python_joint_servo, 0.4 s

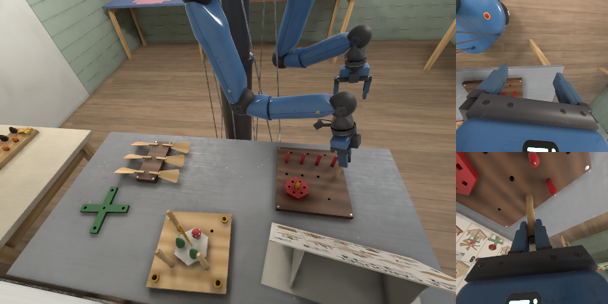R joints -35 13 95 -5 -88 14, 506 56 109, 32 12 -94, -34 94 0, 17. L joints 17 -20 143 0 -112 -66, 310 287 173, 19 6 -98, 73 66 18, 94. Torso joints 758. Base. Camera 717 -487 721, -59 28 -76, 51 86 -8
right.servo_j([-0.607, 0.226, 1.654, -0.090, -1.542, 0.245])
right.gripper.move(0.017)
left.servo_j([0.301, -0.348, 2.499, -0.002, -1.955, -1.148])
left.gripper.move(0.094)
torso.move(0.758)
base.move(0.000, 0.000, 0.000)

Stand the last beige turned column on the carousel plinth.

right.servo_j([-0.604, 0.249, 1.735, -0.089, -1.644, 0.233])
right.gripper.move(0.000)
